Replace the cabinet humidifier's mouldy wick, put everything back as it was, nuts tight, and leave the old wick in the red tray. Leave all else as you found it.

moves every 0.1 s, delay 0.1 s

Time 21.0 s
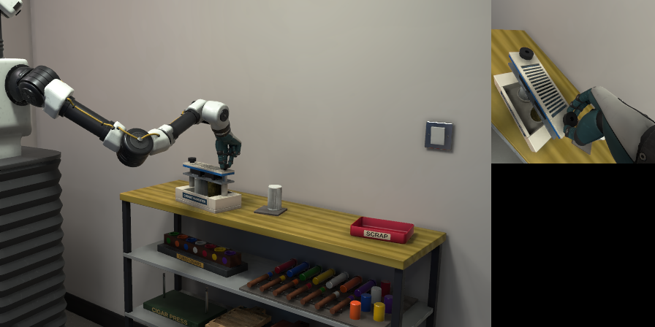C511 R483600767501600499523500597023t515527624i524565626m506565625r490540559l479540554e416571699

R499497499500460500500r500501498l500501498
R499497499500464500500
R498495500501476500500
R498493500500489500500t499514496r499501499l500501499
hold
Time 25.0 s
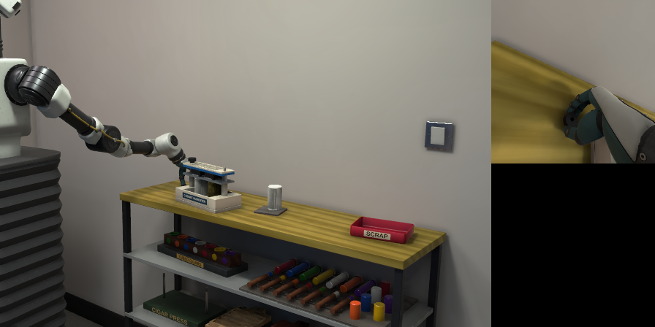C511 R446637830501600500585499553023t514526625i524563626m506565625r490543556l478542551e377575754

Rt501508498i499496499m500497499
R499501499t499500500i500500501m500500501
Rt500498500i500502500m500502500
R498499498t500496500i500504500m500504500
R498492498t501491500i500513499m500511500r500499502l500499501
R498480499500501500500t501488500i500516499m500513500r500497503l501497503
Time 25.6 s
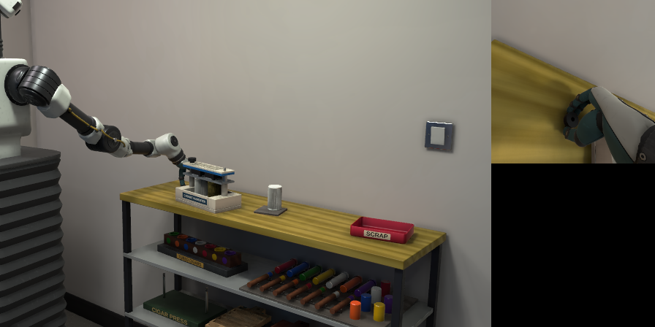C511 R446638830500600500585500553033t514521625i524569626m506570625r490543556l478541551e377576754

R498464500500507500500t501492500i500511500m500509500r500498506l501498505
R498452499500514500500t500497500i500504500r500499504
R498444498500519500500
R499443494500521500500t500501500r500500502l500500502
R501447486499521500500m501500500
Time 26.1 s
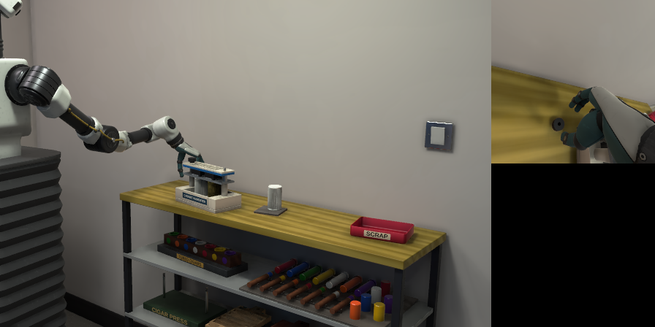C511 R446616829500600501595499532050t515514625i524579626m506579625r490541562l479539556e375574756

R503452476499521500500r500500502l500500502
R505456464499521500500r500500502
R506460455500521500500r500500502l500500502
R507467451500520500500r500500502
R507474453499519500500r500500502
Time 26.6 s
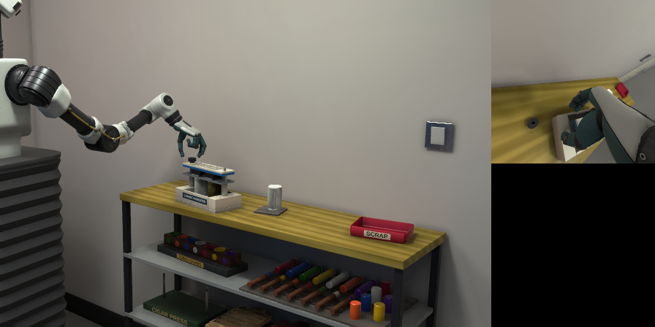C511 R449597812501600501600499498050t515514625i524579626m507579625r490541565l478539559e376576754

R505486465499518500500
R502496478499516501500l501500500
R500501491499510501500
hold
R499498499
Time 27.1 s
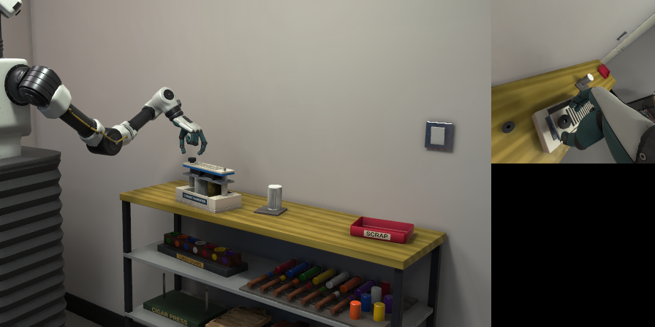C511 R450594803500600500597500477050t515514625i524579626m507579625r490540566l479539559e378577752

hold
hold
R499507499t500505500i500495500m500495500
R499514499
R499518499t500505500i500494500m500495500
R499514499t500505500i500494500m500495500
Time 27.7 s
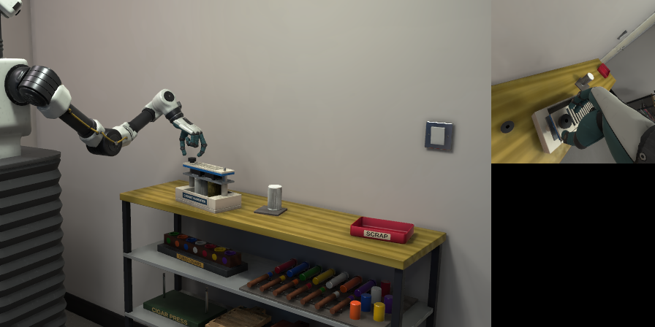C511 R450598802500600500597500477041t515518625i524575626m507574625r490540566l479539559e378579751

R498508499t500505500i500494500m500495500
R498502499t500505500i500494500m500495500
Rt500505500i500494500m500495500
Rt500505500i500494500m500495500
Rt500500499i500494500m500495500
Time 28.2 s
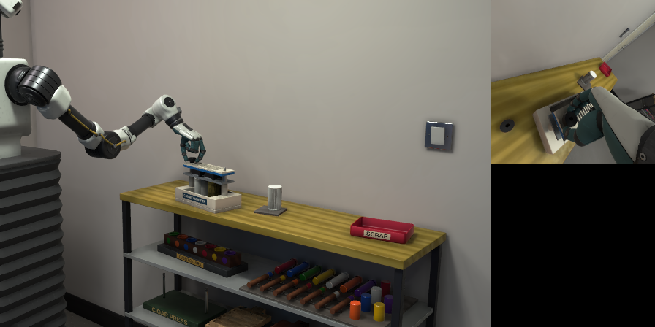C511 R450601802500600500597500477027t515524625i524567626m507567625r490540566l479539559e377580750

Ri500499500m500495500
Rt500508499i499495499m500498499
Rt501520496i498491497m499494497r500500497l500500498
Rt502528492i498487495m499491495
R498498500500496500500t502525492r500500497l501500497
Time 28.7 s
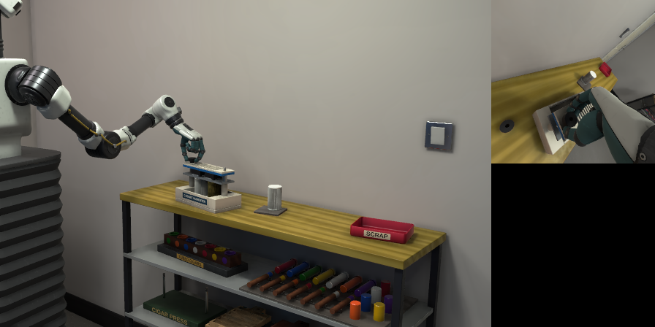C511 R450601802500600500597500477024t515526625i524565626m506564625r490540565l479539558e377580750

R499498499500477500500t502525492i498486496m500489496r500500497
R499498499501456500500t502525492m500488496r500500497l501501497
R499498499501443499500t502526491i498485495r500500497
R499498499500439499500t503528490i497484495m499487495r500500497l500500498
R498498499500439499500m499487494l500500498
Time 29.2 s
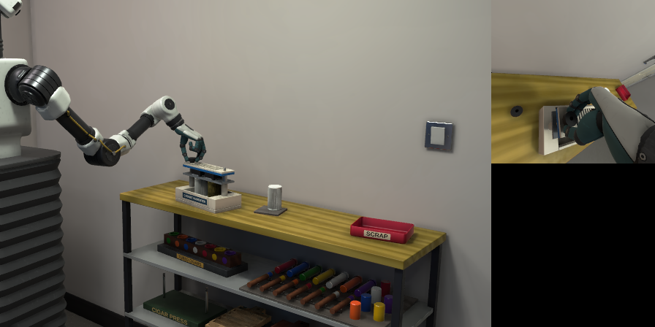C511 R450601802500600500594500534022t515527624i525565626m507565625r490540560l479540554e381588738

R498498500500439500500r500501497l500500498
R498498499500438500500t502527490
R498498499500442500500
R498497499501461500500i498483494r499501499l500501499
hold
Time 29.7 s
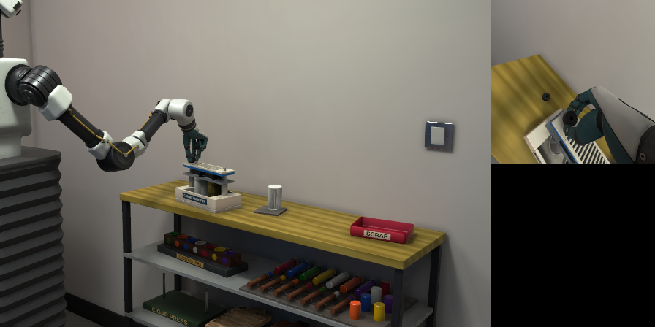C511 R451601802501600499525500597022t516528624i524565626m506565625r491541557l479540552e396584727

R497498499500496501500
Rt501527490r500501499l500501499
hold
hold
R498498498t502514497i498492498m500493498
